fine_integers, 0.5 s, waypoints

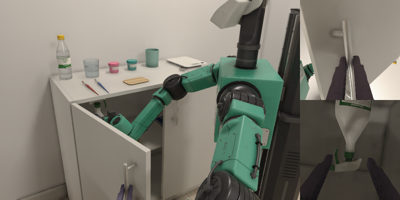R 634 -206 211, 65 -73 -19, 74 67 0, 66. L 365 251 210, 18 -98 0, 98 18 0, 12. Camera 155 809 742, 22 -90 -38, -97 -24 0
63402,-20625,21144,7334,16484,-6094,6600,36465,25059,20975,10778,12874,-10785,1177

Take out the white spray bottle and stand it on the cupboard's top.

66750,-24350,19437,7195,15900,-6326,6600,36375,25261,20873,10756,12860,-10808,0
